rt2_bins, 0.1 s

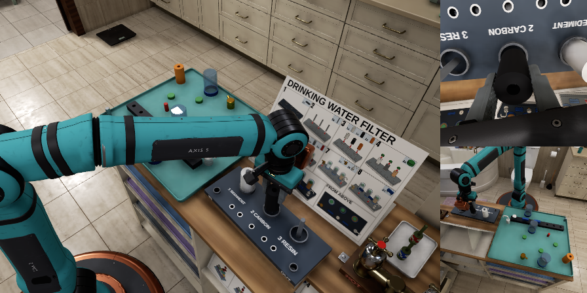R 520 -407 119, -1 0 -100, 18 98 0, 38. Camera 48 -571 844, 55 38 -74, 54 -84 -3

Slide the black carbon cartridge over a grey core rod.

0 128 128 125 128 128 128 255
